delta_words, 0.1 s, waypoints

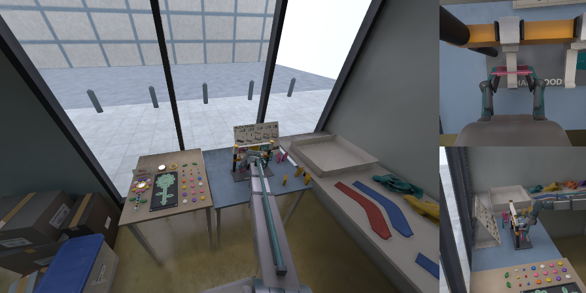R 177 773 777, -10 88 46, 98 1 20, 51. Base. Camera 823, 0 60 80, 100 0 0

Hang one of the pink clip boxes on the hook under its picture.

R left 4 down 1 away 18 tipaway 0 close 1 B500500500
